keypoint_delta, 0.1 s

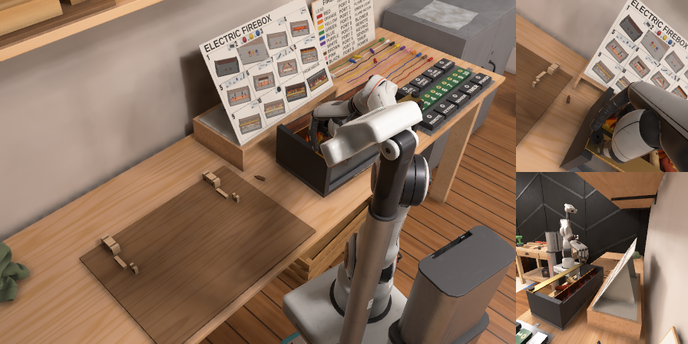R 204 1001 1190, -5 100 -1, -66 -2 75, 0, tips 5 52 176, 37 84 179, 9 64 99, -14 58 89, -31 57 80. Base. Camera 1199, 0 68 73, 100 0 0

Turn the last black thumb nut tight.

R500501500498499503504499497t511502499i492496497m500500500l500500500 B500500500
